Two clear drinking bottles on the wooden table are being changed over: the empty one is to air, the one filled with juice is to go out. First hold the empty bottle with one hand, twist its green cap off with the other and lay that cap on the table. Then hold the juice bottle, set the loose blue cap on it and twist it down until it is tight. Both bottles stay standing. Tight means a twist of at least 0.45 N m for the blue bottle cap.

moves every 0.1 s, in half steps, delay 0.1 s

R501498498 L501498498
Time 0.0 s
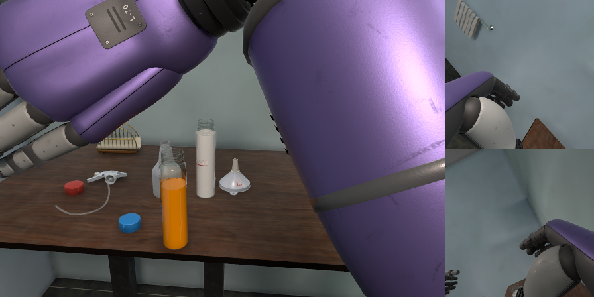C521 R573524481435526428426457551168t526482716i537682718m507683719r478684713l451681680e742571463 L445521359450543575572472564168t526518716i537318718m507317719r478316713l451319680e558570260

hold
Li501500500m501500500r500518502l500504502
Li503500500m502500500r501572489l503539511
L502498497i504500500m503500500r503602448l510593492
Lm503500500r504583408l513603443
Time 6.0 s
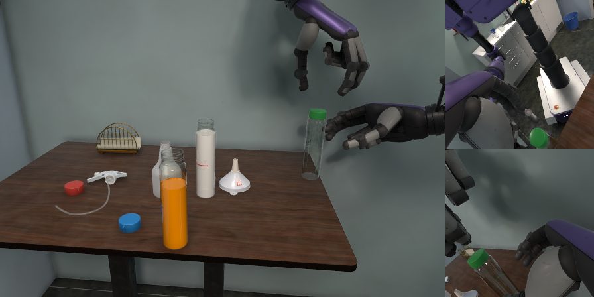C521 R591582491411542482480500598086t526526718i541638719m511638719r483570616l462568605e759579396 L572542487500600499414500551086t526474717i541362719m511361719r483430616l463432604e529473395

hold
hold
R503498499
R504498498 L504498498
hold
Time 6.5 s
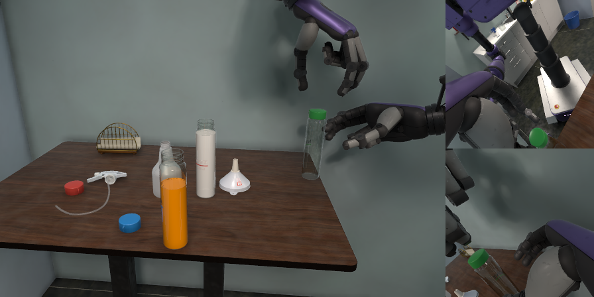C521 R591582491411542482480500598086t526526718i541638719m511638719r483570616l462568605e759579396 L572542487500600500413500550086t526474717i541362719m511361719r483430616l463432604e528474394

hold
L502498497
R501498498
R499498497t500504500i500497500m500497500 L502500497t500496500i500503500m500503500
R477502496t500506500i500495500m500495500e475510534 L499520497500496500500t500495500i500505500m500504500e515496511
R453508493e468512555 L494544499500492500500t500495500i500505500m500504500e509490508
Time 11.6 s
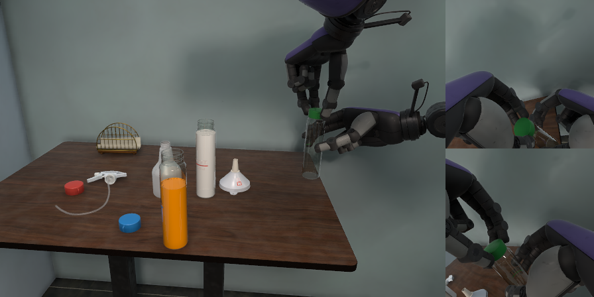C521 R572586488411542482480499598046t526546717i542617719m511618719r483574598l461573589e752581412 L569560488503600501549500413039t528453718i542388719m511388719r483425598l461427589e501462369

L504498500494404506500e594528604
L504498500494398506500
L502496501494398506500e614540599
L503498499494398506500
L504496498494398506500t504462488i497519494m499517493e617538580
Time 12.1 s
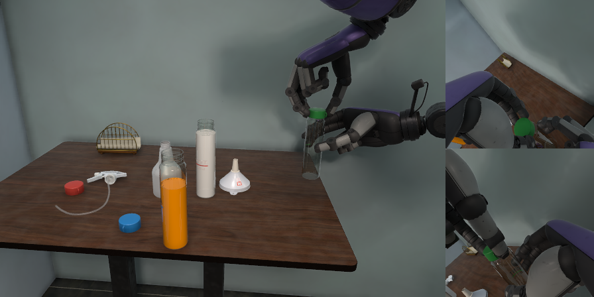C521 R572586488411542482480500598046t527546717i542617719m511618719r483574598l461573589e752581412 L569560488503600502599498488039t528453718i542388719m511388719r483424597l461427589e524472392

L505498496494410506500e605496571
L504498498495428504500e583462556
L502496497498456503500e557466538
hold
L500498496497500501500
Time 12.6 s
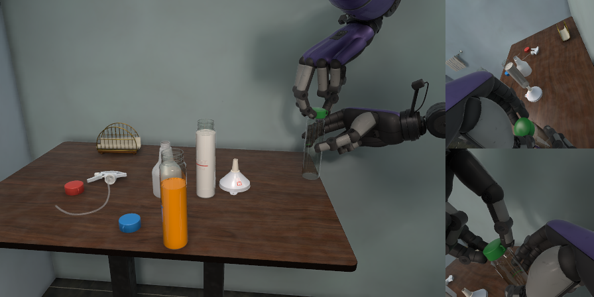C521 R572586488411542482480500598046t527545717i542617719m511618719r483574598l461573589e752581412 L570560488500600501590500544039t528453718i542388719m511388719r483424597l461427589e540468403

Ri497482495m500481493r499501499 Lt503463489
Lt502466490i497517495m499516494
Lt501485496i499508498m500507497
Lt500501500i500499500m501500500l500500501
Lt500502500i500498500m500498500l500500501
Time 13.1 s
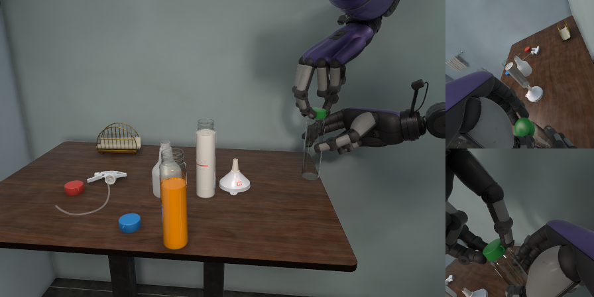C521 R572586488411542482480500598046t527545717i541617719m512618719r482575598l461573589e752581412 L569560488500600500590500543041t528454718i542387720m511387719r483424598l461427589e540468403

Lt500502500i500497500m500497500l501500500
Lt500503500i500497500m500496500l501500500
Lt499508500i500490500m500489500r500501503l501501503
Lt499513500i500487500m500487500r500504510l501503508
Lt499507500r500503507l501502506
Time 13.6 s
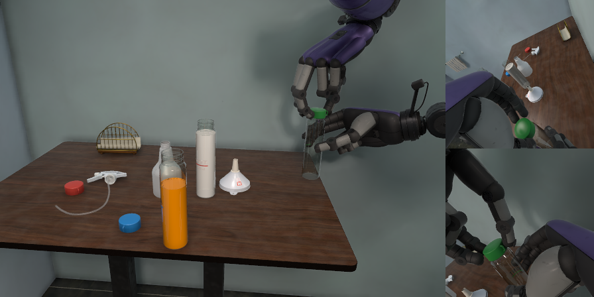C521 R572586488411542482480500598046t527545717i541617719m512618719r482575598l461573589e752581412 L569560488500600500591500542062t527464718i542376720m511375720r483426602l461428593e540468403

Lt499501500r500503510l501503508
Lr500502509l501502507
Lr500501508l501501507
L504498498l501500503
L504498498500518500500l501500502
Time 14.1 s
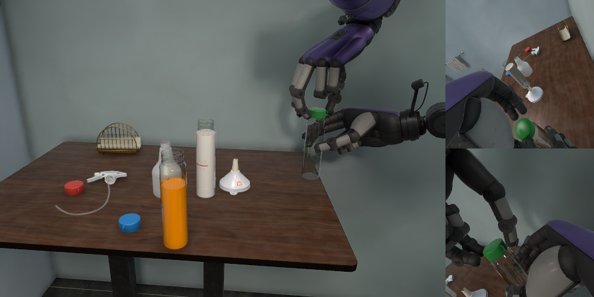C521 R572586488411542482480500598046t527545717i541617719m512618719r482575598l461573589e752581412 L569560488500600500591500542067t526465718i542371720m511371720r483429615l462431604e540468403

L504498498500544500500
L501498498502574501500e441490466
L499496497503594499500
L500498496501602498500
L502496497501604498500
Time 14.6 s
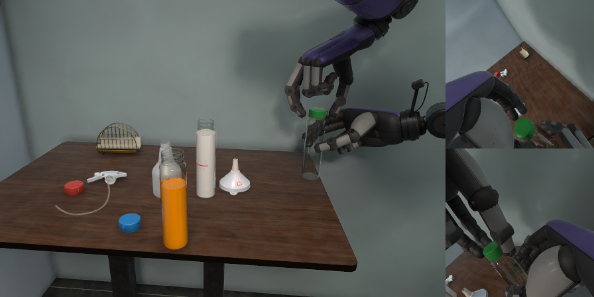C521 R572586488411542482480500598046t526545717i541617719m512618719r482575598l461573589e752581412 L569560488499600500597501474067t526465718i542371720m511371720r483429615l463432604e524461393

L502496497501604498500e400476414
L502494497502602497500
L500494496503594495500e409488403
L500494496503586495500
L500494496503578495500e439498422
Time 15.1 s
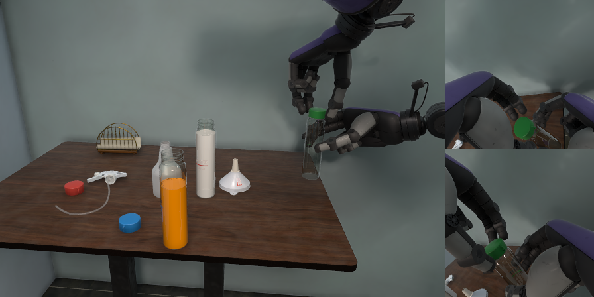C521 R572586488411542482480500598046t526545717i541617719m512618719r482575598l461573589e752581412 L570560488497600498537499407067t526465718i542371720m511371720r483429615l463432604e502453371

L501494498504566493500
L498494499504556493500e466504452
L499498497504550493500e476500465
L500496500505548496500
L500492500505544496500
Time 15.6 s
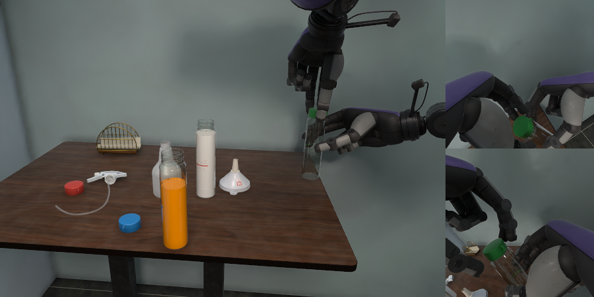C521 R572586488411542482480500598046t526545717i541617719m512618719r482575598l461573589e752581412 L570560487498600499480498402067t526465718i542371720m511371720r483429615l463432604e495448361

L501496498503540495500
R501498498 L500496500502536497500
L497496501502536497500
L500496500502536497500
L500498500501538498500e499592502
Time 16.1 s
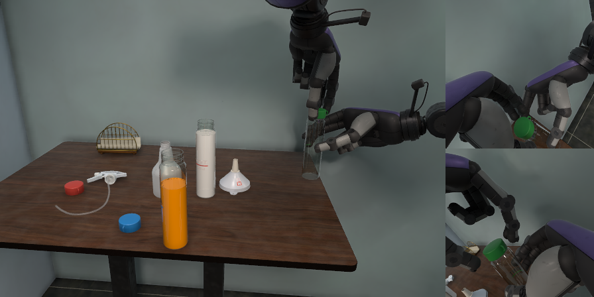C521 R572586488411542482480500598046t526545717i541617719m512618719r482575598l461573589e752581412 L570560487499600500445499417067t526465718i542371720m511371720r483429615l463432604e494451359

L500498500501542498500e507612511
L501500498499544497500
L501500498498544499500
L503500499498546499500
L503500499498556499500
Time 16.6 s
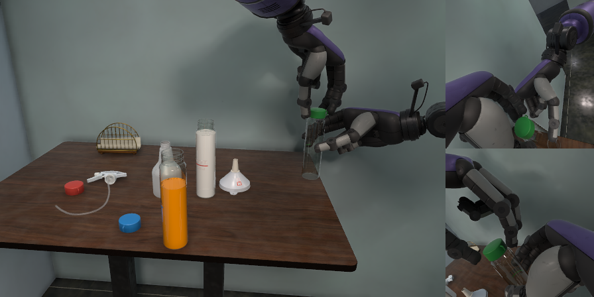C521 R572586488411542482480500598046t526545717i541617719m512618719r482575598l461573589e752581412 L569559488500600501415500448067t526465718i542371720m511371720r483429615l463432604e496469362

L503500499497564501500e563544574
L504500500497568501500
L505500499496574502500e596516605
L505500499497580505500
L505498499497582505500
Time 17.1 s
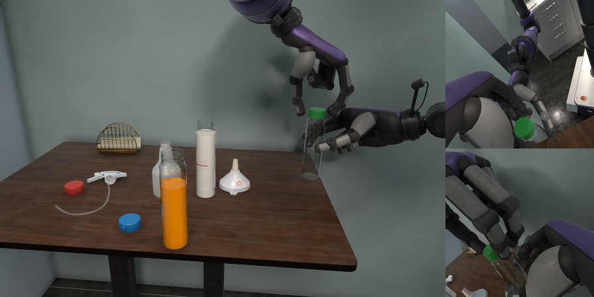C521 R572586488411542482480500598046t526545717i541617719m512618719r482575598l461573589e752581411 L569560488502600502401502513067t526465718i542371720m511371720r483429615l463432604e513476381

L506500497496582507500e644486622
L505500496495580509500
L505498496497574510500
L506496494497562510500
L503498495497534510500
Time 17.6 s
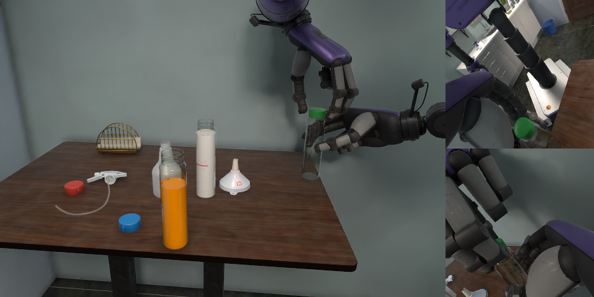C521 R572586488411542482480500598046t526545717i541617719m512618719r482575598l461573589e752581411 L570560488504600501434502575067t526465718i542371720m511371720r483429615l463432604e539472401

L503498495497510510500
hold
hold
Lt500495500i500506500m500506500
hold
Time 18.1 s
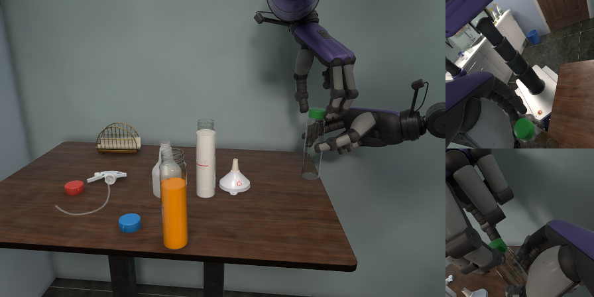C521 R572586488411542482480500598046t526545717i541617719m512618719r482575598l461573589e752581412 L570560488500600500437500578065t526464718i542373720m511373720r483429615l463432604e542471404

Lt500495500i500506500m500506500
Lt500496500i500506500m500506500
Lt500496500i500506500m500506500
Lt500496500i500506500m500506500
Lt500496500i500506500m500506500
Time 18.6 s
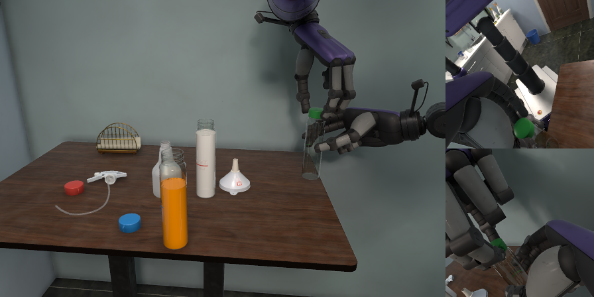C521 R572586488411542482480500598046t526545717i541617719m512618719r482575598l461573589e752581412 L570560488500600500437500578047t527456718i542383720m511383720r483429615l463432604e542471404

Lt500495500i500506500m500506500
Lt499500500i500506500m500501500
Lt500498499i499502499m500502499
Lt501483496i498507497m500508496r500500497l500500497
Lt502470492i498512496m500514495r500500495l501499495
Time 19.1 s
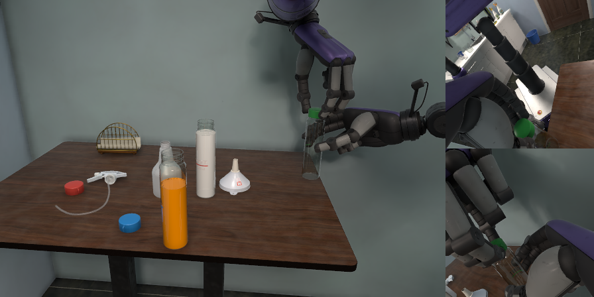C521 R572586488411542482480500598046t527545717i541617719m512618719r482575598l461573589e752581412 L570560488500600500437500578041t526455718i541388719m511387719r483429615l463431604e542471404

Lt502471492i498513496r500500495
Lt503468491i498515496m499515494r500500495l501499496
Lt503466490i498517495m499517493r500499495l501499496
Lt503464490m499518493r500499495l501499496
Lt503464489i497517495r499499495l501499496
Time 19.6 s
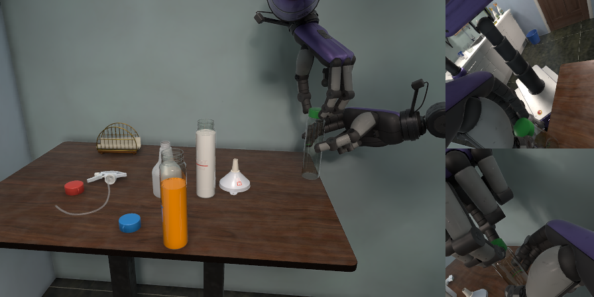C521 R572586488411542482480500598046t526545717i541617719m512618719r482575598l461573589e752581412 L570560488500600499437500578039t527453717i542389719m511387719r483429606l463430596e542471404

Lr499499495l500499496
hold
Lr500499496l500499496
Rt503535491 L502498497500494500500
L502498497502470501500r500498497l500499498e491508495
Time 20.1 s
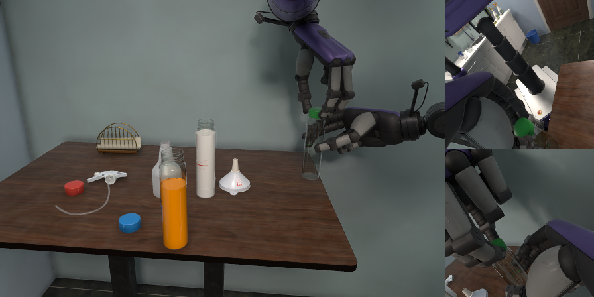C521 R572586488411542482480500598046t527545717i541617719m512618719r482575598l461573589e752581412 L570560488500600499436501577039t527453717i542388719m511387719r483428599l462428590e542472404

L502498497502444501500
L498496496503424499500r499497499
L497496498503414495500e403524429
L497496498504412493500
L497496498506414494500
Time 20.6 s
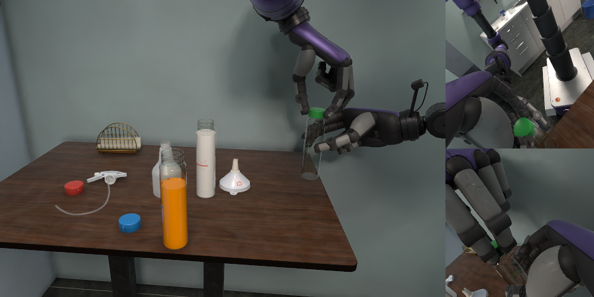C521 R572586488411542482480500598046t527545718i541617719m512618719r482575598l461573589e752581412 L570560488497600498402497520039t527453717i542388719m511387719r482425598l461427589e518473387

L498496496506416494500e412520409
L498496496506424494500
L498496496506432494500e441492431
L499496497505434496500e453476442
L499496497504442498500
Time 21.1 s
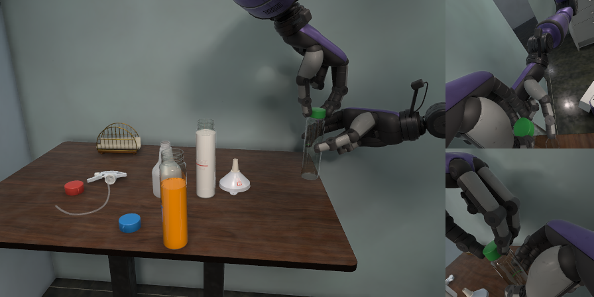C521 R572586488411542482480500598046t527545718i541617719m512618719r482575598l461573589e752581412 L570560488499600498413498451039t527453717i542388719m511387719r482425598l461427589e498467366

L500496496505452499500e478478471
L500498496505456499500
L499496497503458499500
L502496497503458499500e498464496
L501498498502460501500
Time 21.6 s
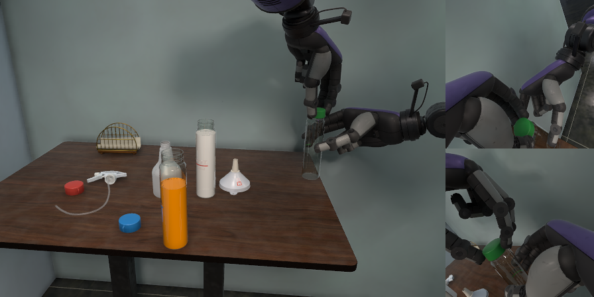C521 R572586488411542482480500598046t527545718i541617719m512618719r482575598l461573589e752581412 L570560488500600499442500418039t527452717i542388719m511387719r482425598l461427589e494454359

L502498497502462501500e502490504
L503498495501462503500e501518503
L503498495501460503500
L502498497501460503500
L505500496499458502500
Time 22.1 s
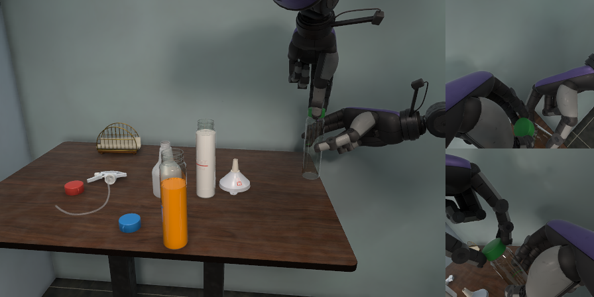C521 R572586488411542482480500598046t527545718i541617719m512618719r482575598l461573589e752581412 L569559488501600500478501403039t527452717i542388719m511387719r482425598l461427589e493452358

L505500496499452502500
L504498498499448502500
L505498499498446503500e529516545
L505498499498438503500
L504498500497428505500e557514577
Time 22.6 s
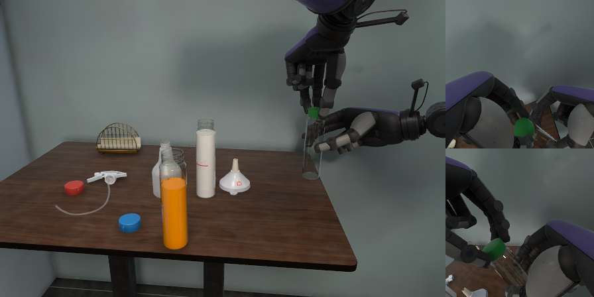C521 R572586488411542482480500598046t527545718i541617719m512618719r482575598l461573589e752581412 L570559488502600502529501404039t527452717i542388719m511387719r482425598l461427589e497457365

L504500498495420504500
L503498499495408504500e586522599
L504498500494398503500
L505498499493394505500e617540608
L506500497491396507500
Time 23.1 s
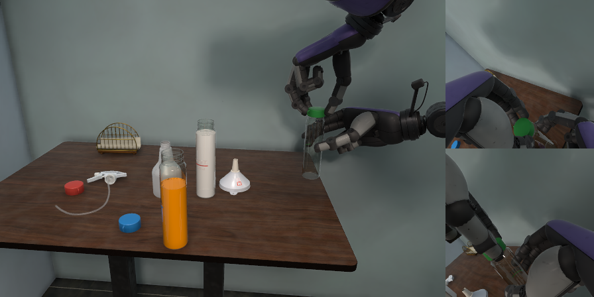C521 R572586488411542482480500598046t527545718i541617719m512618719r482575598l461573589e752581412 L569559488503600503593498463039t527452717i542388719m511387719r482425598l461427589e517464387

L506498497491410507500e606542576
L506498497493432505500
L504492498495464504500
L505488496
L503488495499502502500
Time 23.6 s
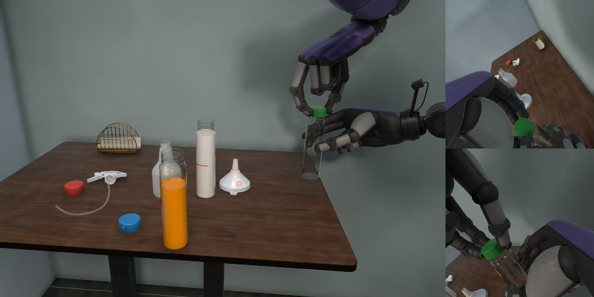C521 R572586488411542482480500598046t527545718i541617719m512618719r482575598l461573589e752581412 L569558488500600500599500516039t527452717i542388719m511387719r482425598l461427589e533471399

Lt502465490
hold
L503498499
L504494498
L502478497
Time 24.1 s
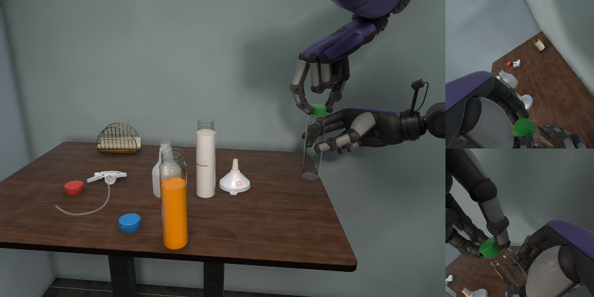C521 R572586488411542482480500598046t527545718i541617719m512618719r482575598l461573589e752581412 L570557488500600500599500515039t527452717i542388719m511387719r482425598l461427589e533470399

L502460497
L500440496500504500500e496464502
L496432486500510500500e480452491
L479448460500526500500e446442466
L462480431498542499500e408452432
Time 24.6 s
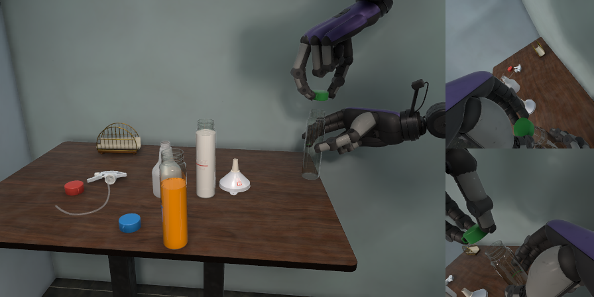C521 R572586488411542482480500598046t527545718i541617719m512618719r482575598l461573589e752581412 L568543485499600501600501505039t527452717i542388719m511387719r482425598l461427589e527459395

L452520416498550499500e392482411
L454546417497552498500e396506404
L460566426496552500500e406518403
L465576433496552500500e420528407
L470582441497550498500e427526406
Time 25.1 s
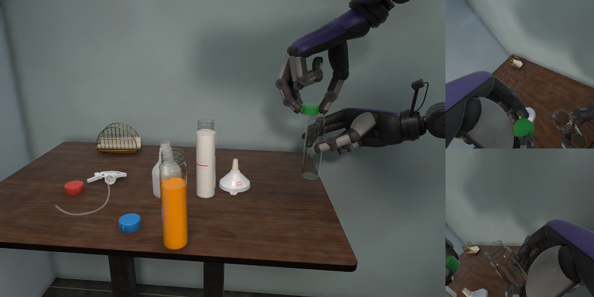C521 R572586488411542482480500598046t527545718i541617719m512618719r482575598l461573589e752581412 L557556465499600501590501456039t527452717i542388719m511387719r482425598l461427589e501457370

L473588447498550499500e435534406
L475590451498550499500e442536408
L475590451499550497500e447536404
L476594454501550498500e452536404
L478594459504550498500e460538410
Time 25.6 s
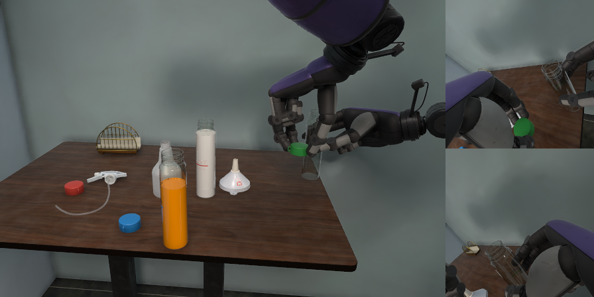C521 R572586488411542482480500598046t527545718i541617719m512618719r482575598l461573589e752581412 L550581452499600499558500419039t527452717i542388719m511387719r482425598l461427589e487463346

L484596468502542497500e473542431
L488594477502530497500e487550455
L494584487504516498500e499556478
L497572494e506556497
L498552499e510548506
